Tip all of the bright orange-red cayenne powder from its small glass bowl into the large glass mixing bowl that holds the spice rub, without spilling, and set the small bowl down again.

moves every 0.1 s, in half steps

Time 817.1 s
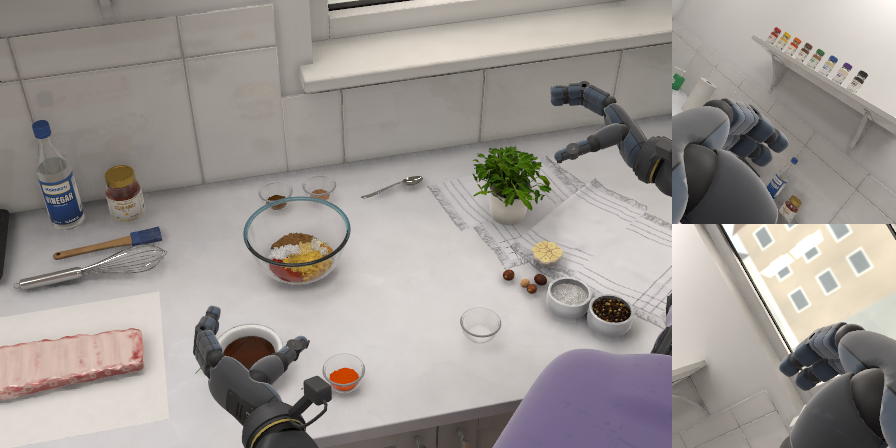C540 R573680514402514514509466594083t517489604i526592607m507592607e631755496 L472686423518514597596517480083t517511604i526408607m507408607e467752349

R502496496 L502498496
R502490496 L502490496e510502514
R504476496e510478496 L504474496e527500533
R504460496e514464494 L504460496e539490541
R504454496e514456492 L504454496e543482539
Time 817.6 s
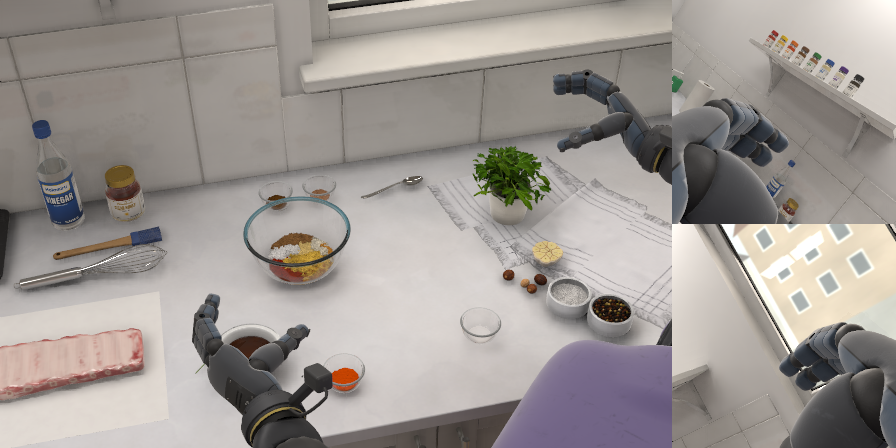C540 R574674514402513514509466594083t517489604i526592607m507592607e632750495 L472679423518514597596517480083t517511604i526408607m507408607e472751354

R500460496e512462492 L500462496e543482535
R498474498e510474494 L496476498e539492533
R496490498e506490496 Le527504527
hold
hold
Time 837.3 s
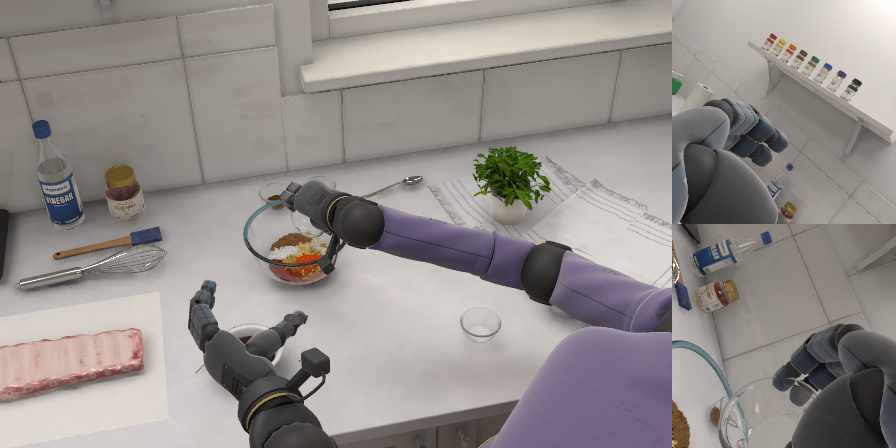C540 R480743545496580560427457552056t516503606i526575607m507575607e573735497 L472676423518514597596517480083t517511604i526408607m507408607e480748362

R515498459471508523500
R515500457473508523500
R515502457473508523500
R516504453471508523500
R516506451471508521500
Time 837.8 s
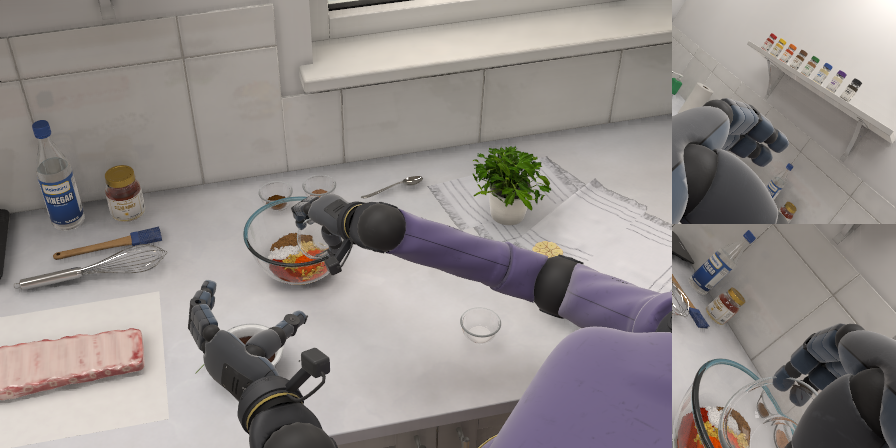C540 R483745533481591537440459569056t516503606i526575607m507575607e577741496 L472676423518514597596517480083t517511604i526408607m507408607e480748362

R516508451473508521500
R516512449471510523500e518528491
R518516447471508523500
R518518447473508523500
R518520447473508523500
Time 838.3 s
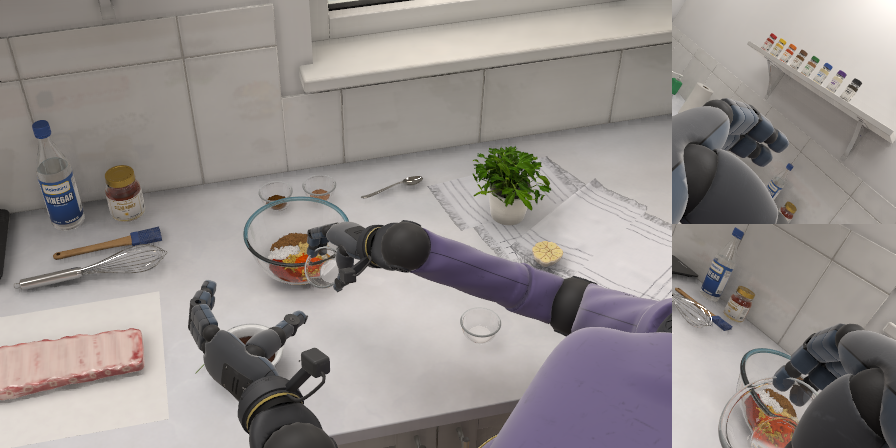C540 R487749519463592515454468583056t516503606i526575607m507575607e583750493 L472676423518514597596517480083t517511604i526408607m507408607e480748362

R518524447471508523500
R516528447471508523500
R516532447471508523500
R516536449471508523500
R516540451473508523500
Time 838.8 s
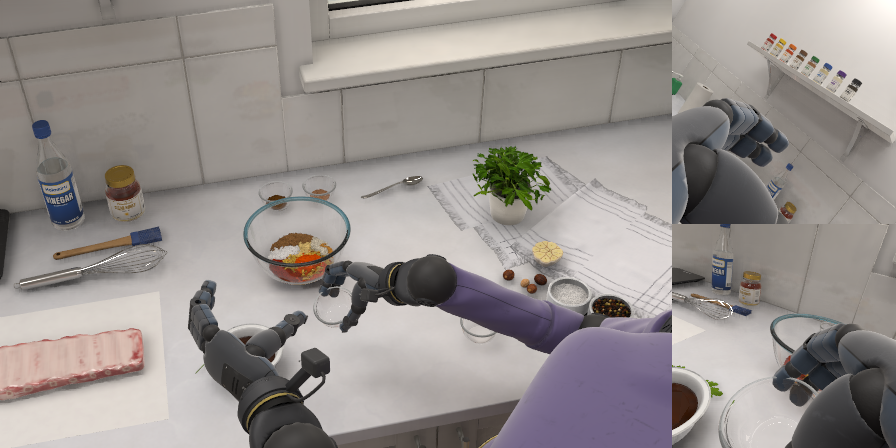C540 R491759505444583493466484593056t516503606i526575607m507575607e591762485 L472676423518514597596517480083t517511604i526408607m507408607e480748362

R514544455475506521500
R515548461475506519500
R511552470477506519500e535532463
R509556474481506517500e535528465
R507556480488504510500
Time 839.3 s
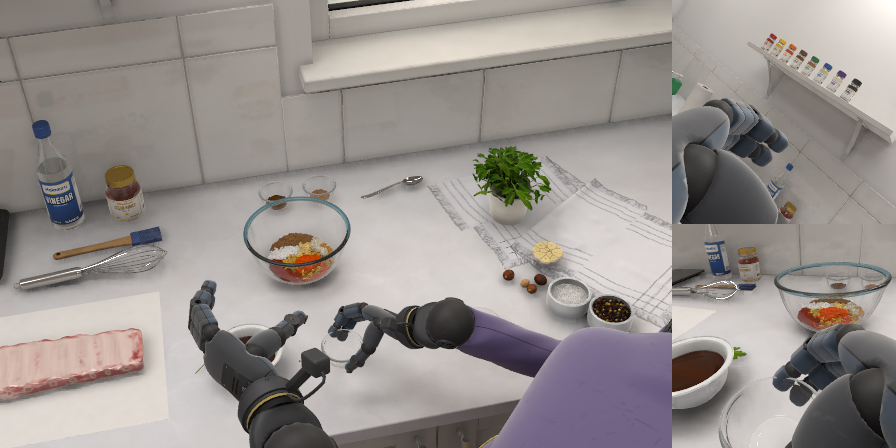C540 R493773496431569481473499596056t516503606i526575607m507575607e601772475 L472676423518514597596517480083t517511604i526408607m507408607e480748362

R506550488t503515500
R504542494
R502534496
R502522496
R502514498
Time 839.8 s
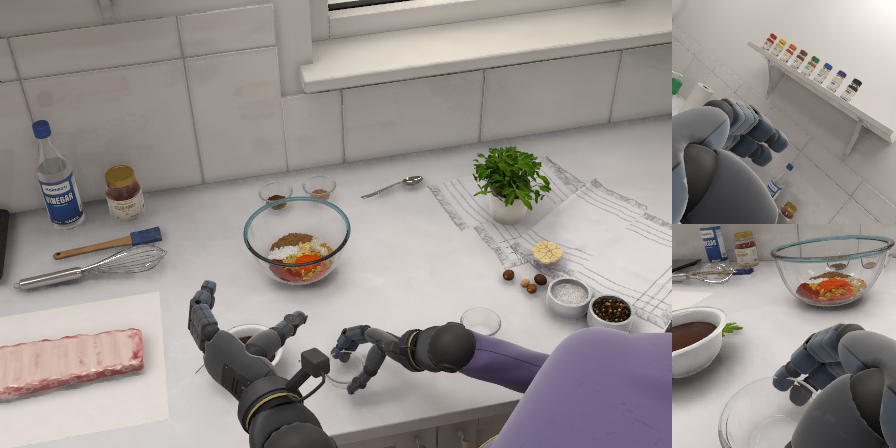C540 R494783495430569481473500596056t517503606i526575607m507575607e604775470 L472676423518514597596517480083t517511604i526408607m507408607e480748362

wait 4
R500498498
hold
R500498498
hold
hold
Rt501507501i500494500m500497500
Rt499500500i500501500m500501500
Rt500498500i500502500m500502500
Rt500496500i500504500m500504500
Rt500491499i500512500m500511500
